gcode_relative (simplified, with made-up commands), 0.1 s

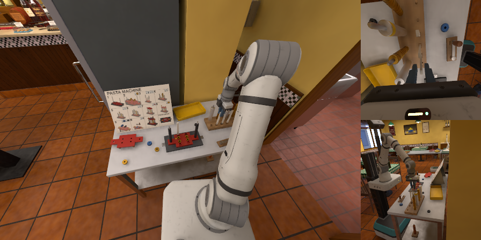R 560 -147 147, 0 0 -100, -99 -17 0, 19. Base. Camera 2 147 721, 66 -3 -75, -4 -100 0

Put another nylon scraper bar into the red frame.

G91 G1 X-0.6 Y0.0 Z-0.1 A0.0 B0.2 C-0.5 S0.0
